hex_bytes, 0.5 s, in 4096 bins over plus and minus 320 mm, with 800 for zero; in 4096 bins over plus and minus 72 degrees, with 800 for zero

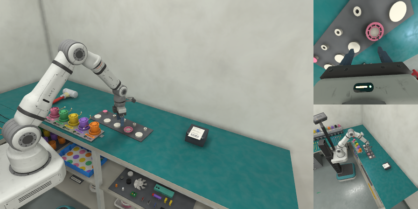R -186 730 1064, -1 100 -1, 43 0 -90, 72. Base. Camera 807, 3 48 87, 100 -7 0

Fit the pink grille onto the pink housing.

8DC8B985580C807808576800800800
